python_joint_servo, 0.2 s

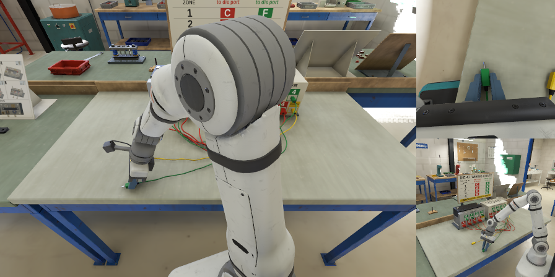R joints -24 12 125 39 38 -95, 425 257 17, 0 43 -90, 100 -2 0, 17. Torso joints 353. Base. Camera 3 125 550, 70 -22 -68, -30 -95 0
arm.servo_j([-0.418, 0.211, 2.189, 0.678, 0.668, -1.662])
arm.gripper.move(0.017)
torso.move(0.353)
base.move(0.000, 0.000, 0.000)

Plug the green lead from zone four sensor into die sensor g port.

arm.gripper.move(0.000)
